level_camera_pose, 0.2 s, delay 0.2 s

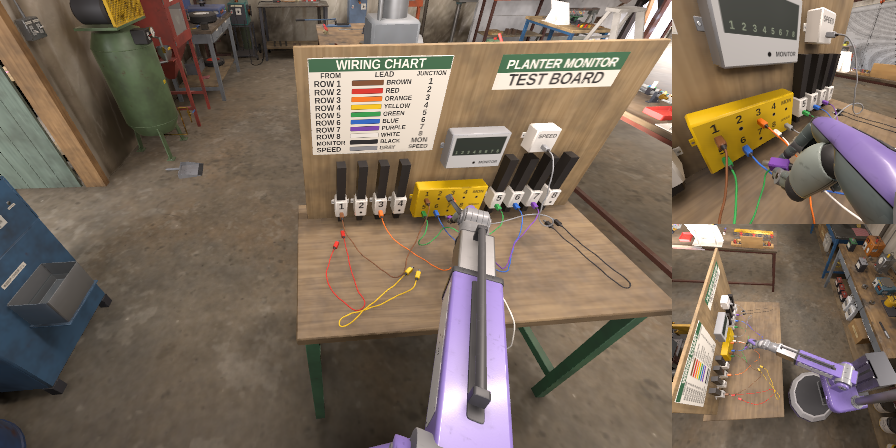R 399 690 779, -29 81 52, 84 -5 54, 0, tips 15 40 121, 16 63 122, 7 33 70, -8 29 64, -17 31 56. Base. Camera 1692, 0 67 74, 100 0 0
R600673445471581552584495554000t500500500i500500500m500500500r500500500l500500500 B500500500

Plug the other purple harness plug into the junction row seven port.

R612685465502580560599490509000t505533480i507463483r500500499
